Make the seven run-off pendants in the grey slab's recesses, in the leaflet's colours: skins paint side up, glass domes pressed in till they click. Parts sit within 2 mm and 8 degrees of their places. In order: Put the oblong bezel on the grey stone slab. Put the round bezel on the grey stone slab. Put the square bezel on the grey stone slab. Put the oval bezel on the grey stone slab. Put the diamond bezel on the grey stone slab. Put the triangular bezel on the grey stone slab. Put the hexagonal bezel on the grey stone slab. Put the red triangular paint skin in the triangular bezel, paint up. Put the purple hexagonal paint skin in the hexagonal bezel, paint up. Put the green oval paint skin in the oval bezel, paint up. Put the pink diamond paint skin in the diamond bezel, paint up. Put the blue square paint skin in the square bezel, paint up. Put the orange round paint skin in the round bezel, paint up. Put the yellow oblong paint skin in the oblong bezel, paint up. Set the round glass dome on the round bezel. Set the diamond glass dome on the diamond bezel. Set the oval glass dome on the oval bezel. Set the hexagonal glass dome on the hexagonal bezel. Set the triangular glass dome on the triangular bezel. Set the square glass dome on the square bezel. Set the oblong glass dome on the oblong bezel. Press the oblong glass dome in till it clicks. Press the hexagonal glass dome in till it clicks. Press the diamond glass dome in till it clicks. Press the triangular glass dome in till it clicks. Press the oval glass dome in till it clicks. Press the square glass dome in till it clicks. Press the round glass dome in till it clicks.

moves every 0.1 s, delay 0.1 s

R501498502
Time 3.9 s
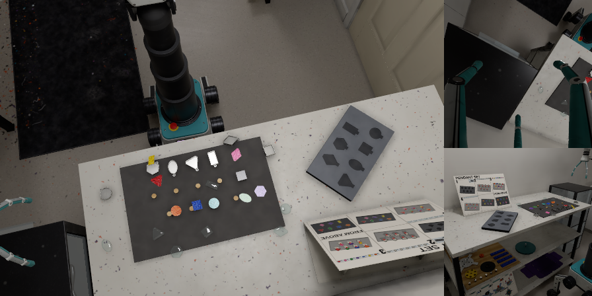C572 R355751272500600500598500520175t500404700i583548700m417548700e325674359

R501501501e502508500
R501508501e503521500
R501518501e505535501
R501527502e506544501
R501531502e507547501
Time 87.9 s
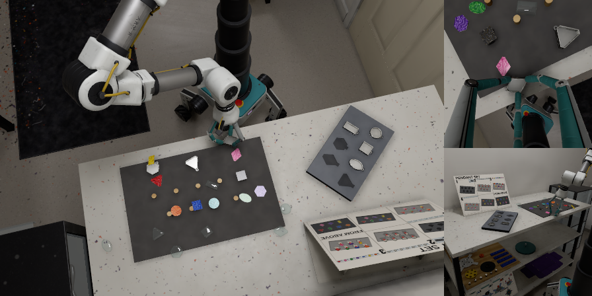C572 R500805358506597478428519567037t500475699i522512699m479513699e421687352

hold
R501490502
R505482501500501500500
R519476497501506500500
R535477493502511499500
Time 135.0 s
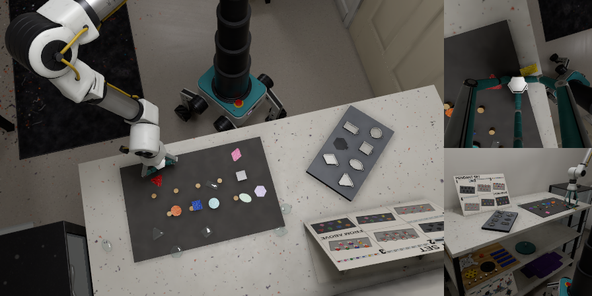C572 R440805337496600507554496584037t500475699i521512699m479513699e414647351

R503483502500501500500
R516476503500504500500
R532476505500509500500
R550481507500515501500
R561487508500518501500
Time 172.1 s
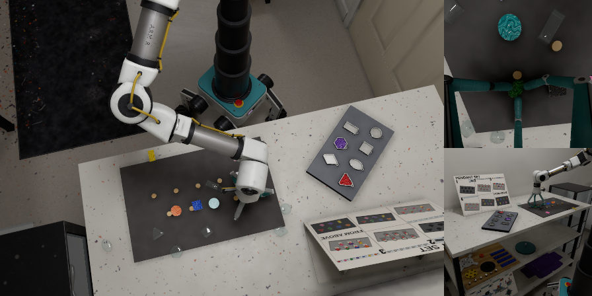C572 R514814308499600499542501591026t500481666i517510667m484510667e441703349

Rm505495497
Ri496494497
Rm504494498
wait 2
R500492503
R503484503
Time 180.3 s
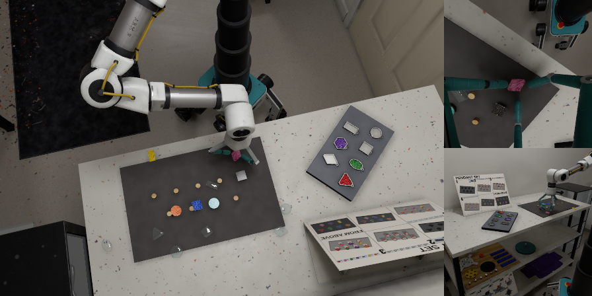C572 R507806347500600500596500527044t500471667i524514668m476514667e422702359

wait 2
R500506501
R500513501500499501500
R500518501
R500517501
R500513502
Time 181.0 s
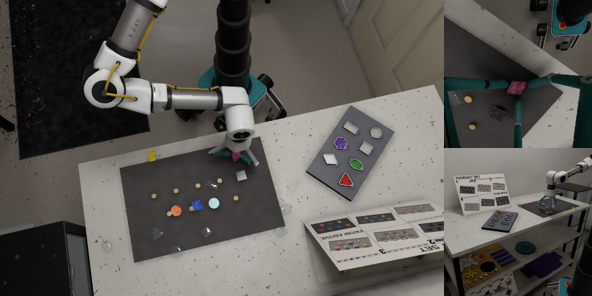C572 R507810347499600500596501528044t500471667i524514668m476514667e423704360

R500509502
R500505501
R500502501
hold
Rt500500501
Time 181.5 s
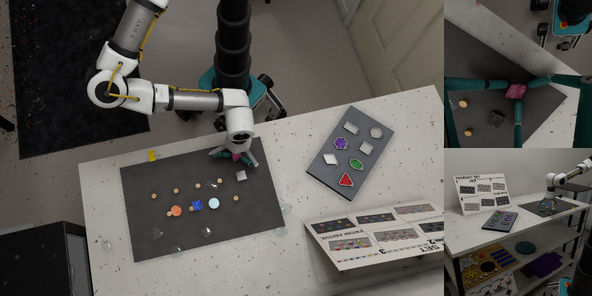C572 R507813347499600500596501528044t500472667i524514667m476514667e424706361

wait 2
Rt500501501i499499500m501499500
Rt500506500i494496500m506496500
Rt500511500i490494500m510494500
Rt500507500i495497500m505497500
Rt500500499i498499499m502499499
Rt500500498i496499497m504499497
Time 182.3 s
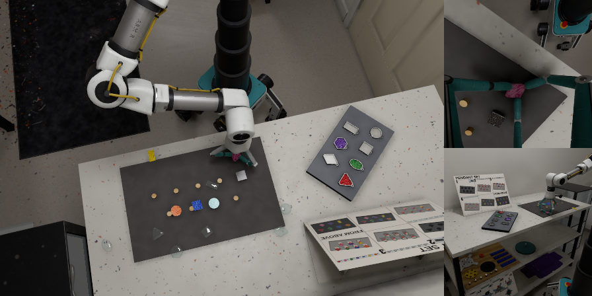C572 R507813347499600500596501528030t500480667i519510668m481510668e424706361

hold
hold
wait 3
R500492501
R503484501500499500500
R514477500500494499500
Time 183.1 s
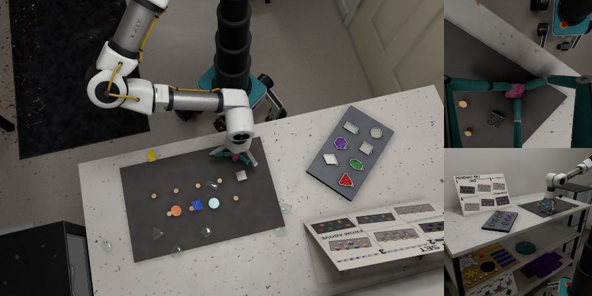C572 R507813347499600500596501528030t500479665i519510666m481510666e424706361

R528476500500488499500t500502499i495498498m504498498
R540481499500483500500t500504499i494496498m506496498
R549486498500479500500t500505498i493496497m507496497
R554490498500477501500
R555492498500476500500
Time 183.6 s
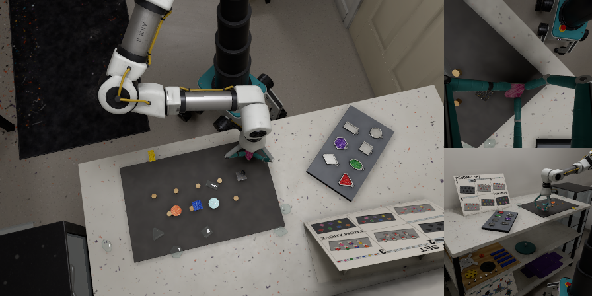C572 R520806346500600500589500546030t500479666i519510666m482510667e431709358

R556493498500476500500
R555494498500476500500
R556495497500476500500
R555496498499476500500
R555497498499477499500
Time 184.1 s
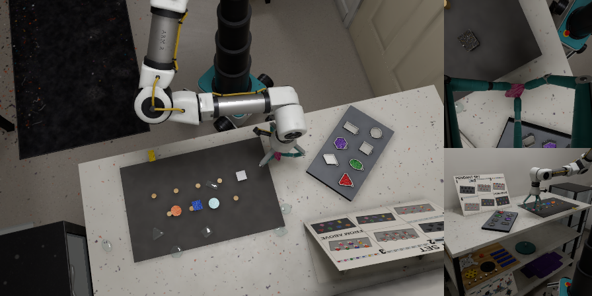C572 R542804344499600500568500573030t500479666i519510666m482510667e451717355

R555497498499477499500
R555498498500476499500
R555499497500476500500
R555500497500476500500
R554501498499477500500
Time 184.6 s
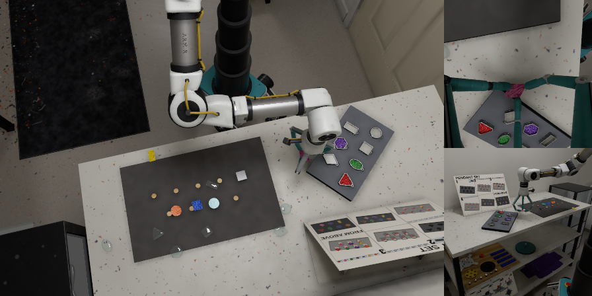C572 R565804343499600500540500592030t500479666i519510666m482510667e473720354

R549502498499479499500
R542503499499482499500
R532504499499486499500i494495497m506496497
R522504500499490500500
R512503500
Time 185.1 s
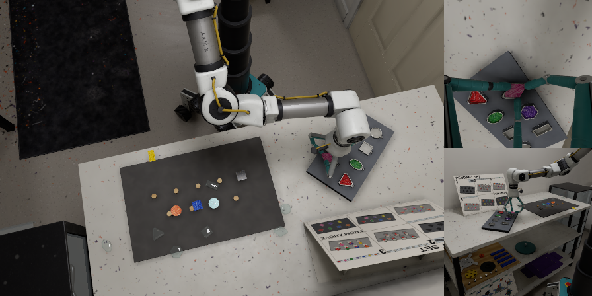C572 R583805342500600500515500599030t500479666i519510666m482510667e492719355

hold
hold
R500499501500500499500
hold
hold
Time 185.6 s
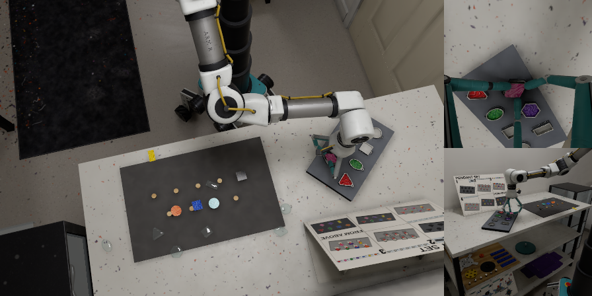C572 R585806342500600499511501599030t500479666i519510666m482510667e496719355

hold
R500501502500499500500
R500503502
R500505502
R500504502
hold
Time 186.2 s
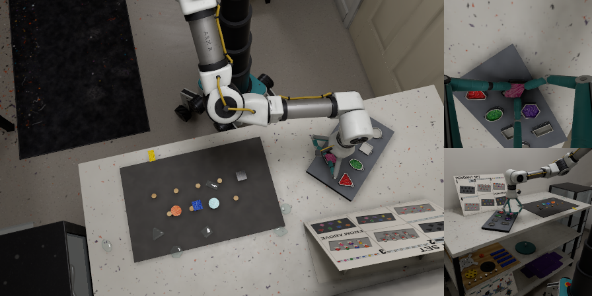C572 R585807342500600500511500599030t500479666i519510666m482510667e495719356

hold
hold
R500499501t500505498i496496498m504496498
Rt500502499i498499499m501499499
Rt500499500i501500500m499500500
Rt500498500i501501500m499501500
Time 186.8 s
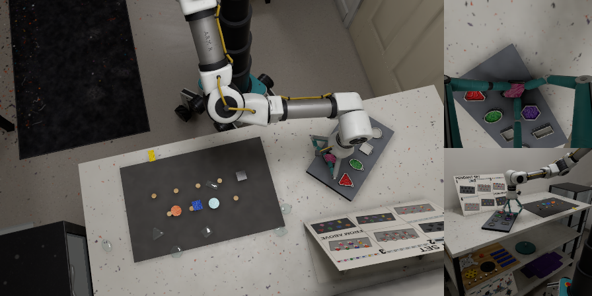C572 R585808342500600500510500599030t500479666i519510667m481510667e496719356

Rt500497500i502501500m498501500
Rt500497500i504503500m496503500
Rt500497501i503502501
Ri502502501m498502501
hold
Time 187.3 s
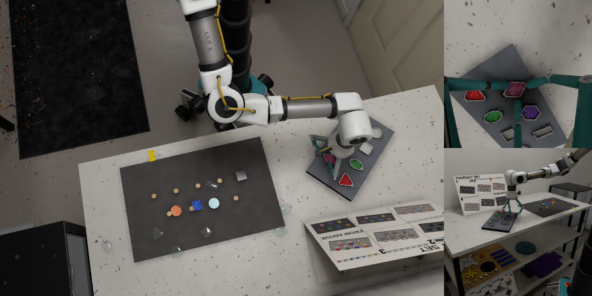C572 R585808342500600500510500599040t500474667i523513667m477513667e496719356

hold
R493492499500499501500t500500501
R485487496500498501500
R470486490500497502500
R455489485500495503500
R443491481500494504500
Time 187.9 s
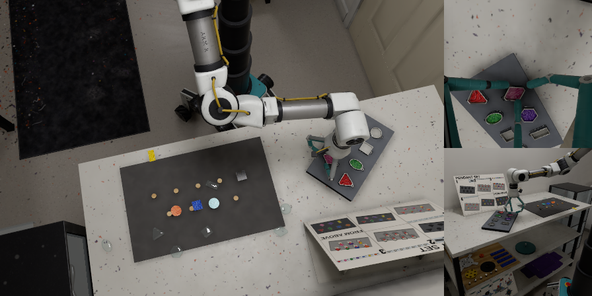C572 R579805340499600500508500600040t500474668i523513667m477513668e492718354

R436493479500493505500
R433494478500493505500
R432495478500493505500
R432495478500493505500
R432496478500492505500
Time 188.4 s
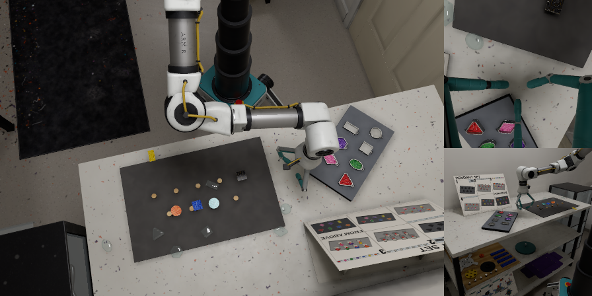C572 R553803330493600499498501600040t500474668i523513667m477513668e472713348

R432496478500492505500
R432497477500492505500
R431498477501493505500
R431499478501493505500
R431499478501493505500
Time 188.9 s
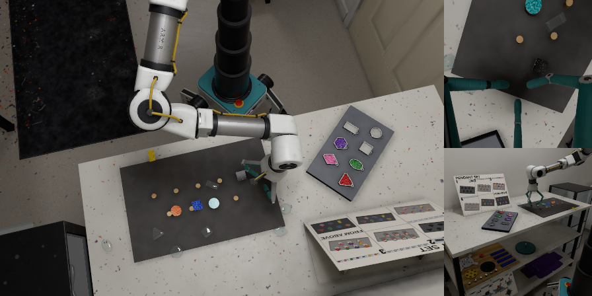C572 R525802320486599498488500599040t500474668i523513667m477513668e452703345

R432500478501493505500
R432500477501493505500
R432501477500493505500
R433502478500493505500
R436502480501493504500
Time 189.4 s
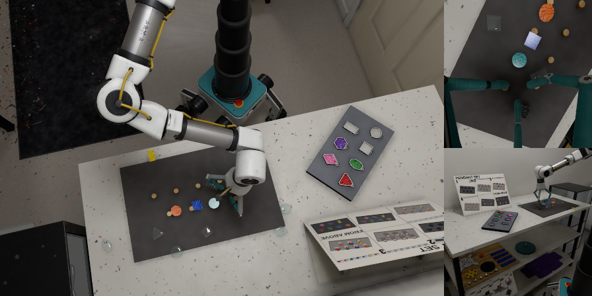C572 R496803310480598497478498597040t500474668i523513667m477513668e436692345

R444503482501494504500
R454503485500495503500
R466504489500496503500
R476504493
R486503497
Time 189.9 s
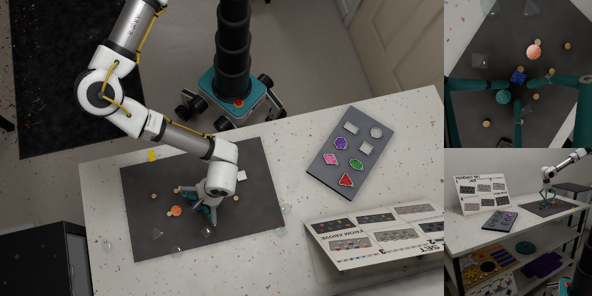C572 R476805303476597497471496595040t500474668i523513667m477513668e428684346

hold
hold
hold
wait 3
R500505501499499503500t500501500i499500500m501500500
R499512500499498505500
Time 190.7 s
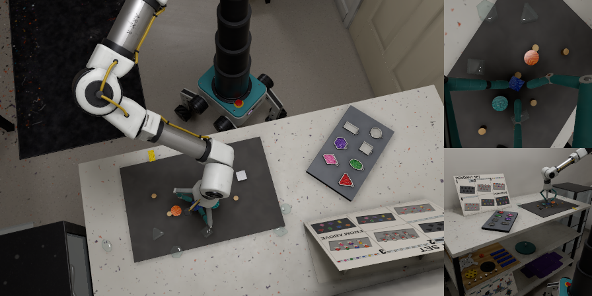C572 R473806302475597496470496595040t500474668i523513667m477513668e427683346

R499515500499498505500
R498514500
R497510501
R497508501
R498504501
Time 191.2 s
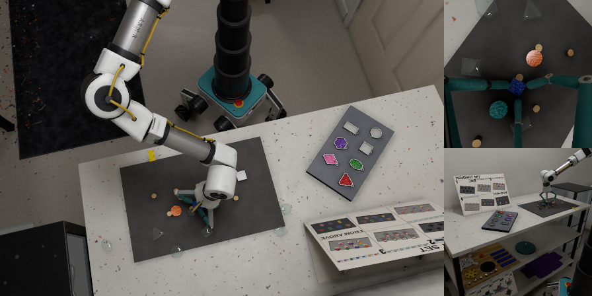C572 R472811302470595495468495595038t500475668i522513667m478513668e430688346

hold
hold
Rt500502500i498499500m501499501
Rt500505500i496497500m503497501
Rt500505500i496497500
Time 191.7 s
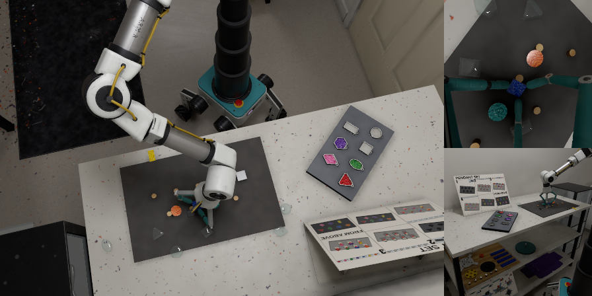C572 R472812302471595495468495595037t500475668i521513667m479513666e430689346

Rt500501500i500499500m499500501
Rt500503498i497498498m502498499
Rt500505497i494497497m504497499
Rm505497499
Rt500504499i494497498m504498499
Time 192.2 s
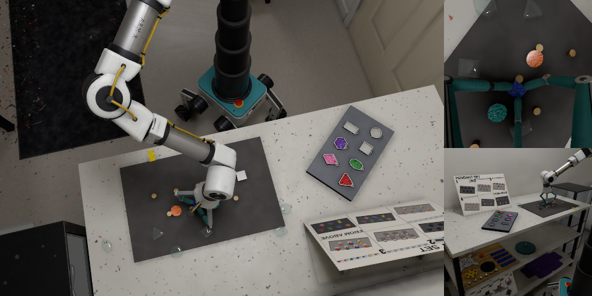C572 R472812302470595495468495595026t500482666i518510667m484509665e430689346

Rt500503500i494497498m503498500
Rt500502500i496498499m501500501
Rt500501501i498498500m499501502
Rm498501502
Rt500500501i499499500m497502502
Rm499501501
